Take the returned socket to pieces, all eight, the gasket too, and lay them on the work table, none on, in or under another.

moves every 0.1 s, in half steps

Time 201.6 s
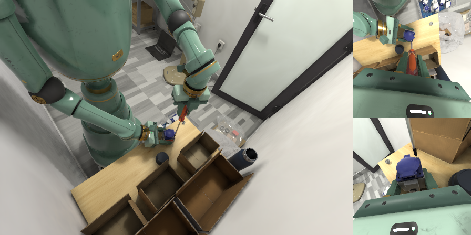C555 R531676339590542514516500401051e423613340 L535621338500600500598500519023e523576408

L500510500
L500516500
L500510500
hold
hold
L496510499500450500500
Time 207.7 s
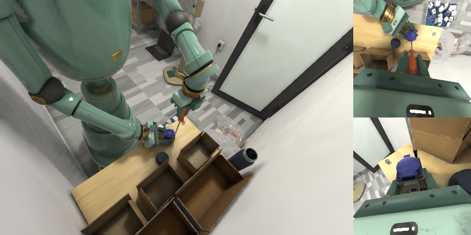C555 R531676339590542514516500401051e423613340 L534622337500600500573500568023e522577407

L496510493500376500500
L498510491500376500500
L500510492500378500500
L502510492498376500500
L504510493498376500500e487510495
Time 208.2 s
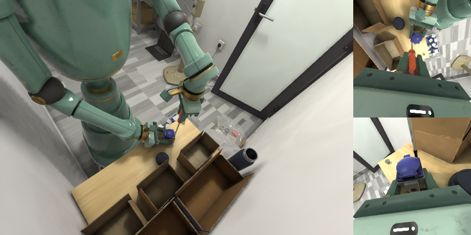C555 R531676339589542515516500401051e423613340 L534622335500600501470499595023e520576405

L506510493498378500500
L507510496498378500500
L509510496498378500500
L511510499498376500500
L510510500500378500500
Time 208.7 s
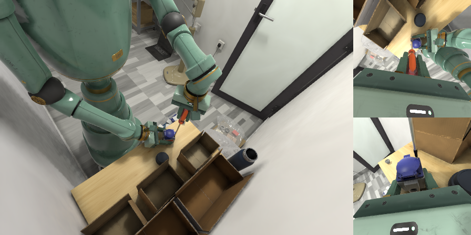C555 R531676339589542515516500401051e423613340 L535622334499600501401499516023e517576402

L510510502498376500500
L507510504499376498500
L507510506500378498500
L506510508500378500500
L506510510498376500500e499514512
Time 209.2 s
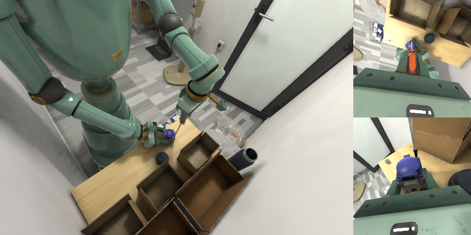C555 R531676339589542515516500401051e423613340 L537621335499600501443500418023e515578402

L503510511498376500500e500516510
L501510511500376498500e492518508
L498508508500386498500
L500498506500428500500
L501490502498478500500e509498506
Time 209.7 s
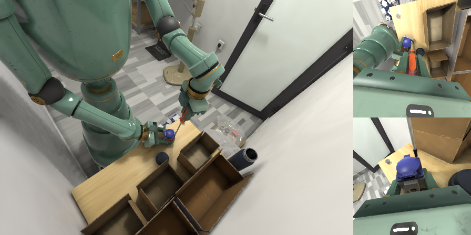C555 R531676339590542514516500401051e423613340 L538621337499600500535500406023e514581403

L500488498499542498500e521486507
L500492494500592498500e520482503
L498498491500614500500
L498500491500618502500
L498498493500618500500
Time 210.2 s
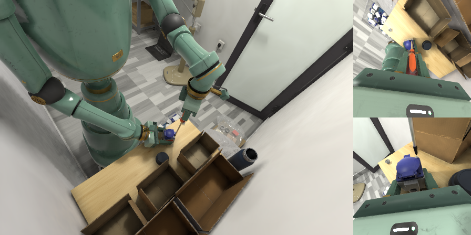C555 R531676340590542514516500401051e423613340 L538620335500600500460500408023e518577403

L495498495500620500500
L493498494498620500500
L493500496498620500500
L490500498500618500500
L490500500500618500500
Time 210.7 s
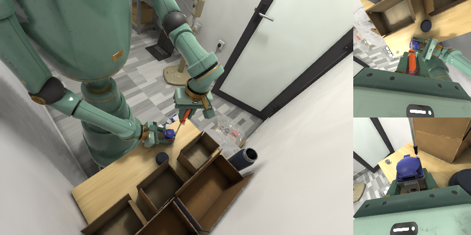C555 R531676340590542514516500401051e423613340 L536620334500600500400500496023e519576403

L491498502500618500500
L493498504498618500500
L493500504498618500500
L494500507500618498500
L496500507500618498500
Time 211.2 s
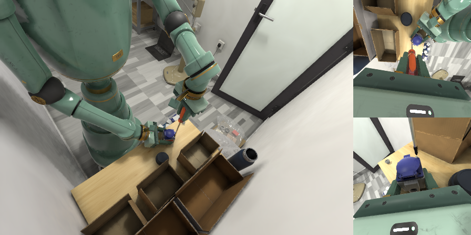C555 R531676339590542514516500401051e423613340 L534620335500600500452500588023e520576405

L496500509500620500500
L498498510500620500500
L502498509498620500500
L504500507498620500500
L504500507500618500500
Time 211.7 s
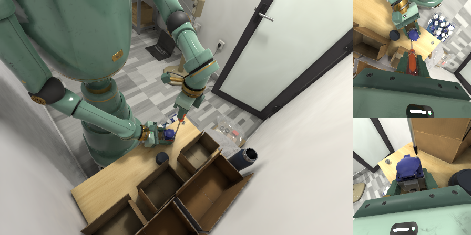C555 R531676339590542514516500401051e423613340 L534620337500600500558500581023e522577407

L505500505500618500500
L507498506500612500500
L505500503500570500500
L502502500500526500500
L498510500
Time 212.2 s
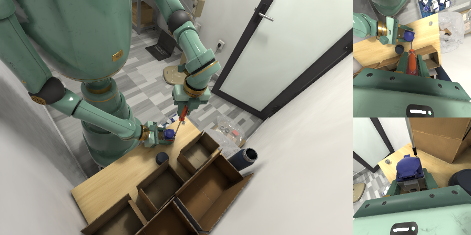C555 R531676339590542514516500401051e423613340 L535621338500600500598500519023e523576408

L498514500
L500512500
hold
hold
L498510501500452500500
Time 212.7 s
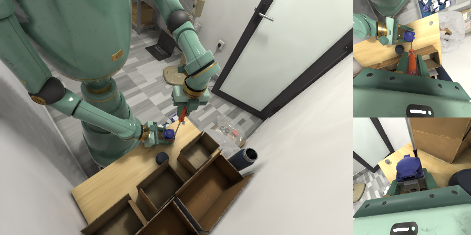C555 R531676339590542514516500401051e423613340 L535621338500600501598500519023e523576408

L494510499500406500500e489514501
L493510496500388500500e486514497
L493510494500386500500e488510497
L495510495500386500500e490506498
L498510493498386500500e491506496
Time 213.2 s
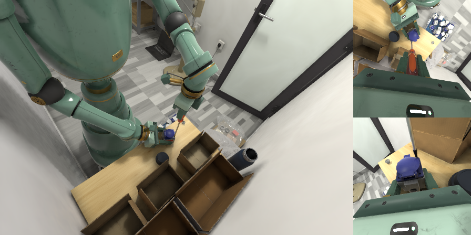C555 R531676339590542514516500401051e423613340 L534621337500600501542499591023e521577406

L500510492500384500500e489506495
L502510492500386500500
L504510493498386500500
L505510495498384500500
L505510495498386500500
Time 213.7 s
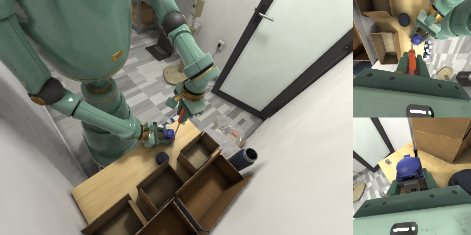C555 R531676339590542514516500401051e423613340 L534621335500600501442499582023e519577404

L507510496500386500500
L509510496500388500500
L508510500498388500500
L508510502498386500500
L508510502500394500500
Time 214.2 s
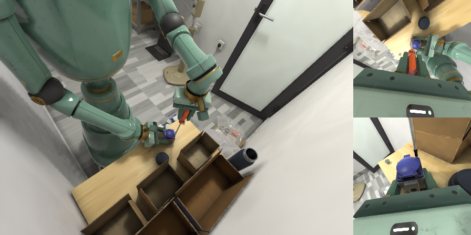C555 R531676339590542514516500401051e423613340 L536621334500600500400500492023e517577402

L506510501500432500500
L502510500498474500500
hold
hold
L500496502
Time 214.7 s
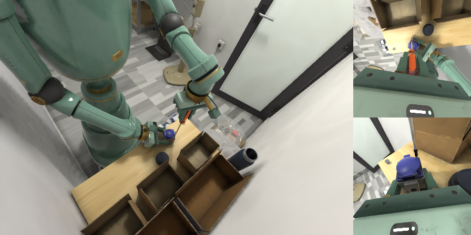C555 R531676339590542514515500401051e423613340 L537621334499600501407500463023e516577402

R500500502500500500523 L500484502
L500478500
R498498500 L496478499e512484501
R494496499 L481476493e515480500
R484496498 L466478487e512482495
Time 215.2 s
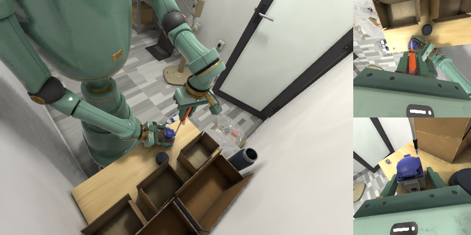C555 R531676340590542514515500401074e422612340 L535616333500600499407500462023e519575402

R464494495 L445488480502498500500e499488489
R447490491 L430494474502496500500e494486484
R444490486500504500500 L420500472e488488481
R449492483500508500500 L422502472500498500500
R450494469500518498500 L424504473500496502500
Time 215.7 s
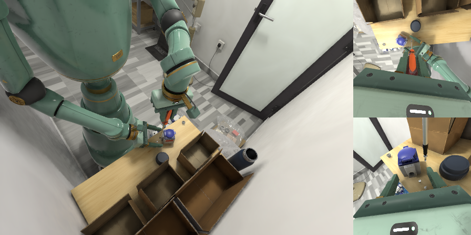C555 R518674337590543511513500401074e409612338 L517615327501600500408501460023e516572398

R448494454500528498500 L430510474500496502500e473498477
R445498447500534500500 L447524481500496500500e483496485
R448502446500534500460 L468536488500496500500e483504494
R463510460500526500460 L486548497498496501500e485516500
R478516480500514500468 L496552501498496500500
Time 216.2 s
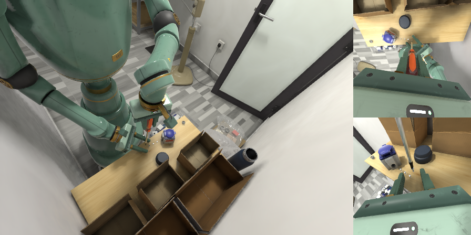C555 R505675324590542488487500401034e401610351 L505623322500600500410500457023e510573394

R491512494 L502544500500496500500
R498506500 L500526500
Re504500501 L500512500
hold
R500500500
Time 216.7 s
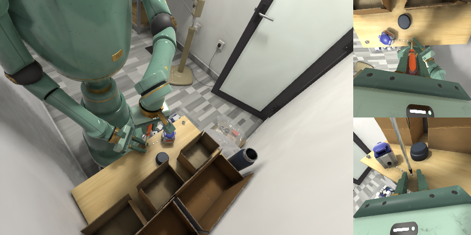C555 R504676323589542486484500401025e402610354 L505630322500600500411500455023e508575394

hold
hold
hold
R500498502500500500476
hold
hold
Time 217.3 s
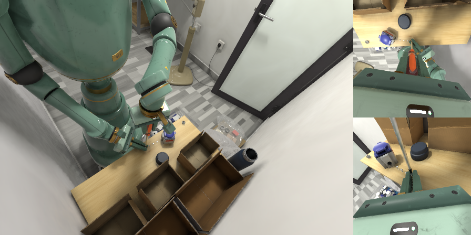C555 R504676323589542486484500401005e402610354 L505630322500600500411500455023e508575394

hold
hold
R500500500
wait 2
L500492502
L500482502
L498472501500500500500
L498464500
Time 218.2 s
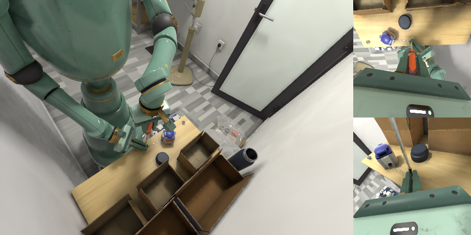C555 R504676323589542486484500401005e402610355 L505628322500600499411500455023e509575395

L500472500
hold
hold
hold
R500500500 L498486500
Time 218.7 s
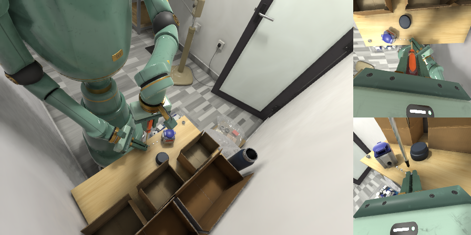C555 R504677323589543486484500401005e403610354 L505624322500600500411500455023e510574394

R500502500500500500520 L500472502
R500502500 L509458506
R500502500500500500540 L519450515500498500500
R500498502500500500528 L540458531
R500496500 L561472546502496500500
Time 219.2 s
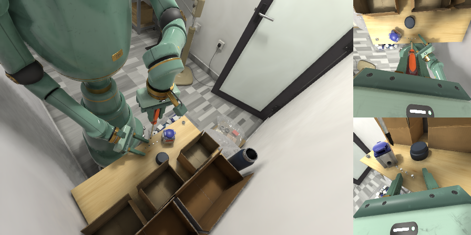C555 R504677323589543486484500401053e403610355 L511613327500600499411500454023e516571397

R500492500 L577484556502494500500
R500490500 L585490565500492500500
R500492502 L582496566500492500500
R500494502 L576496558502494500500e536504552
L556496541502496500500
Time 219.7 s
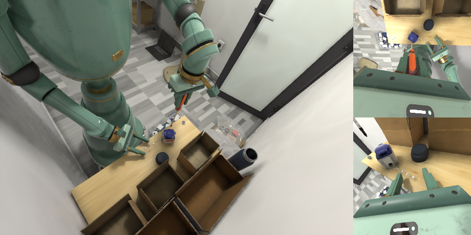C555 R504675323589543486484500401053e401610353 L533611343500600500414500449023e529572412

L535498525
L516498512
R498498500
hold
hold
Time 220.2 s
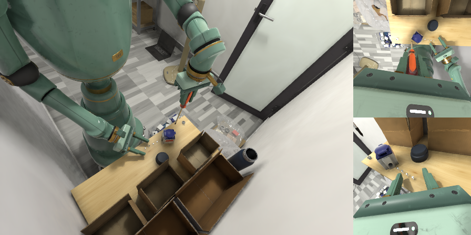C555 R504675323589543486484500401053e400610353 L535611345500600500414500448023e531572415

R502498500
R508490502501498496500
R526468502503492488500
R550438506506484477500e519506488
R569406511510476469500e528508486
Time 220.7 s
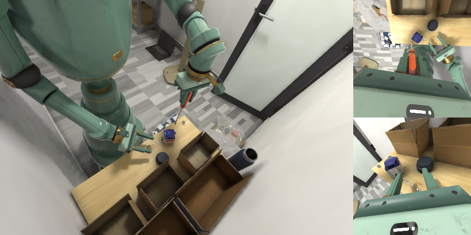C555 R512665324595532495493505400053e402610351 L535611345500600500414500448023e531572415

R578380519511466464500e534508478
R571364528510456461500e539508468
R557358535509450465500e542508465
R541362541505446470500e544506466
R524380543500448477500e544504466
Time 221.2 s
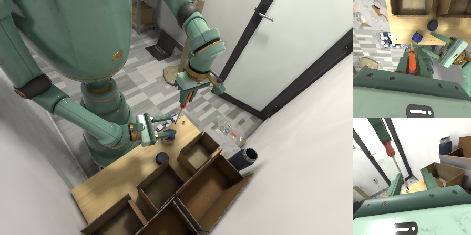C555 R528630333593502537537508407053e412612343 L535611345500600500414500448023e531572415

R509400537496452484500e539502467
R499422531492458490500e536502470
R493446521491466494500e528500478
R492466515493478496500e520498484
R496484507496490499500e510498492
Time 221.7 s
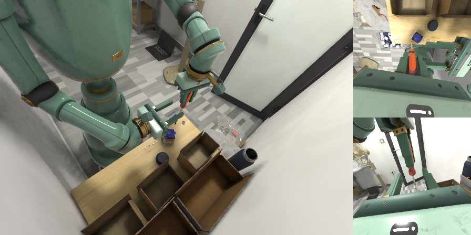C555 R527615339578500563563500422053e420613337 L536611345500600500414500448023e531572415

R499496504500496500500
hold
R498500500
hold
R503498503
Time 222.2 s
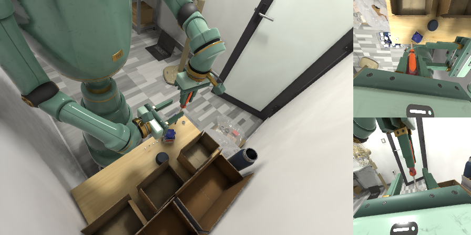C555 R527615339577500564564500423053e421613336 L535611345500600500414500448023e531572415

R510498509
R520498519
R532500529
R532498529
R524498520
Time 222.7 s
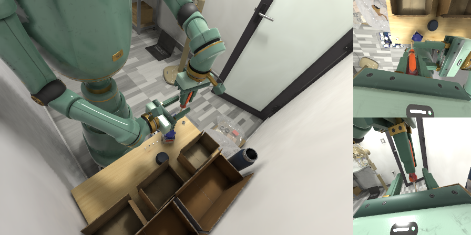C555 R534614345577500564564500423053e426612339 L536611345500600500414500448023e531572415

R515498514
hold
hold
hold
R498500500500500500460
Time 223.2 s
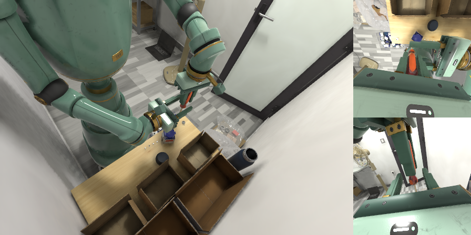C555 R536614346577500564564500423052e427612339 L535611345500600500414500448023e531572415

R500500500500500500460
R500498500500500500462
hold
hold
R500500500
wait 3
L498498501502500500526
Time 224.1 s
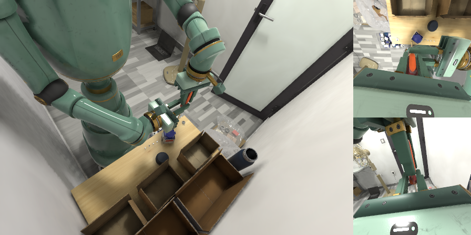C555 R536614346577500564564501423021e427612339 L536611345501600500414500448023e531572415

hold
hold
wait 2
L500500500
L500494500
L500484500
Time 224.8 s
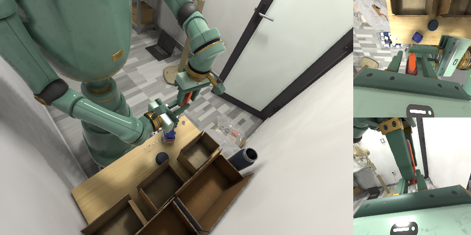C555 R536614346577500564564500423021e427612339 L535611345500600500414500448049e531571415

L500466502
L500444502
L505434505
L515438514e523460508
L529454526
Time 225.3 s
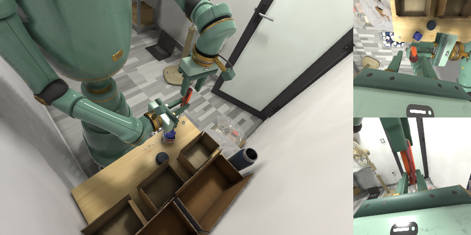C555 R536614346577500564564500423021e427612339 L537597346500600500414500448049e537562416

L546472538
L548486539e525480539
L536494530e519484532
L518496517e510492519
L507498506e504496509
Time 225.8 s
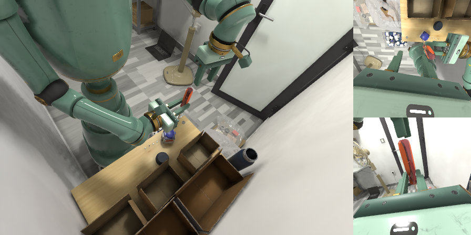C555 R536614346577500564564500423021e427612339 L547593354500600500414500448049e542557423

Le500500502
hold
hold
R498500501498500500500e502500507
R492504506493496502500e501500504
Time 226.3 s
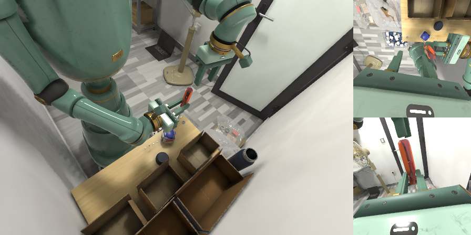C555 R535615346577500564564500423021e427612340 L547593354500600500415500448049e542557424

R486510515488488507500e500500494
R479518519481480512500e500500482
R472524520472474514500e505498472
R468530519464466514500e514496462
R466532514455458514500e524492454
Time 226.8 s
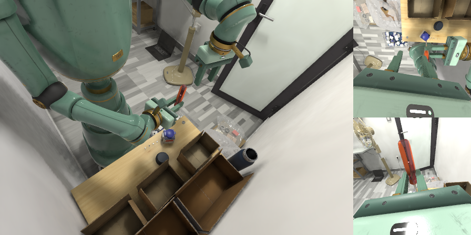C555 R530620351562522575578492438021e428612335 L547593354500600500414500448049e542557423

R463538507450452512500e533488451
R461540500444446509500e541484452
R457542491437440503500e545484460
R455542481429432495500e544484472
R456542470424424483500e537488493
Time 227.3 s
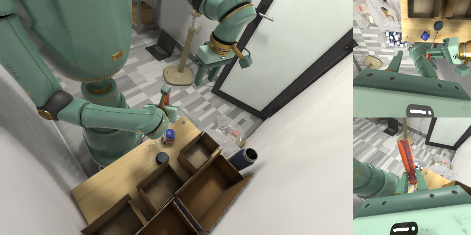C555 R519631350521567572597476494021e438608325 L547593354500600500415500448049e542557423

R457540458421416470500e518498519
R463534451431420462500e496510542
R470526455448434462500e480514549 L498498501
R475518461463446468500e470514544
R476512463474456473500e468510535
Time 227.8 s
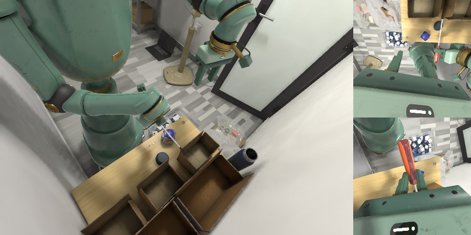C555 R509639338512593534566467567021e436610333 L547593354500600500414500448049e542557424

R480510466479462476500e468508529
R481508470485468478500e470506521
R483504471488472481500e471506516
R484502473490476483500e475504508
R485502476493480486500e478504505
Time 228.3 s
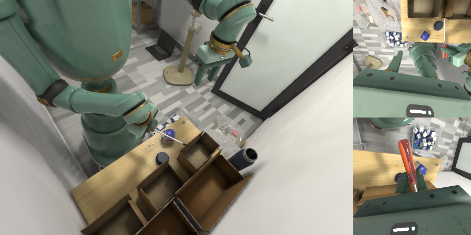C555 R504641330521594526537468587021e429612338 L547593354500600500415500448049e542557424

R488500481497486489500e483502502
R491498487498490493500e489502501
R496498493e494500500
R499500498e498500501
R500500500498500500500
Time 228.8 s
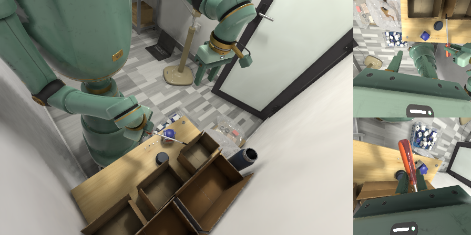C555 R503641326525593526528468590021e426612339 L547593354500600500415500448049e542557424

hold
hold
R499498498500498500500
R489496485489490501500e504500507
R476492463472476505500e512500519
